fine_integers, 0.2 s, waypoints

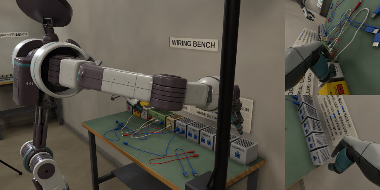R 764 -582 207, 22 -33 -92, 83 56 0, 14, tips 22 34 153, 23 82 155, 9 54 93. L 753 272 77, 56 -2 -83, -2 100 -3, 2, tips 24 -42 133, 27 -74 135, 9 -56 78. Base. Camera -370 -1276 739, 58 77 -27, 80 -60 -2
76383,-58223,20652,12975,24475,-2720,1447,2181,3360,15295,2311,8246,15477,850,5448,9263,75323,27200,7668,-326,25501,-340,173,2425,-4250,13274,2668,-7364,13537,871,-5562,7832,0,0,0

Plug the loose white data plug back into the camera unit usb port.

76243,-58228,20468,12982,24524,-2762,1487,2234,3328,15274,2303,8267,15476,847,5442,9267,75133,27205,7455,-344,25537,-320,0,2528,-4754,13073,2769,-6765,13234,870,-5564,7823,0,2,0
